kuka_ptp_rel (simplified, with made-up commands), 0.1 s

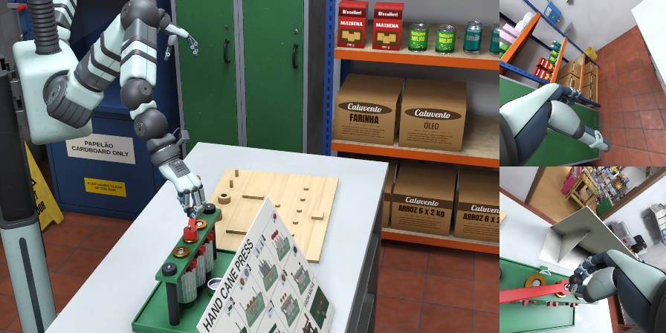R joints 143 15 -86 117 -38 3 11, 247 -631 218, 1 -3 -100, 38 -92 4, 14, tips 12 25 104, 20 52 105, 5 51 105, -9 36 47. L joints 151 54 44 119 60 0 -31, 489 275 247, 0 0 -100, -100 0 0, 81, tips 13 10 103, 18 -89 104, 3 -89 105, -11 -90 102. Torso joints 786. Base. Camera -88 -1901 1013, 31 83 -47, 93 -36 -3

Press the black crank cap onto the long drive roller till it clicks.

R: PTP_REL {A1 0.11, A2 0.18, A3 -0.17, A4 -0.02, A5 -0.07, A6 0.03, A7 -0.23}
R: GRIP(0.4)
